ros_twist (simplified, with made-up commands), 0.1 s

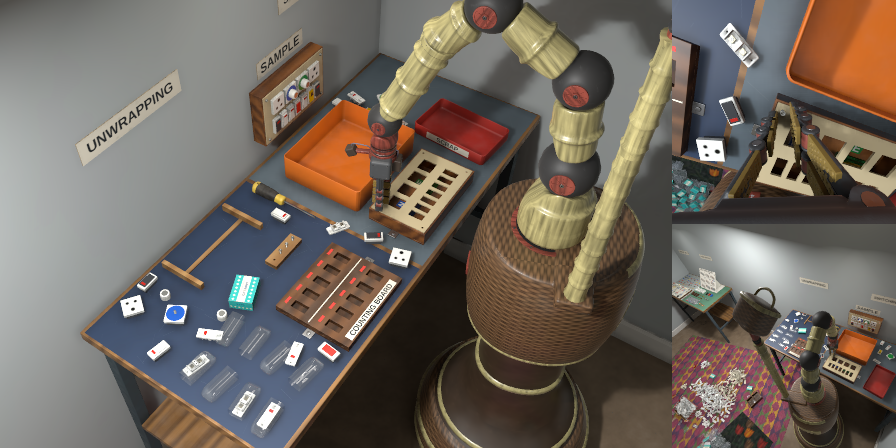R 453 -91 64, 0 0 -100, 5 -100 0, 18. Base. Camera 248 1228 1474, 16 -64 -75, -97 -24 0

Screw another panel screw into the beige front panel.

twist: {linear: {x: 0.000, y: 0.004, z: 0.042}, angular: {x: 0.00, y: 0.00, z: 0.00}}
gripper: {position: 0.018}
cmd_vel: {linear: {x: 0.000, y: 0.000}, angular: {z: 0.00}}
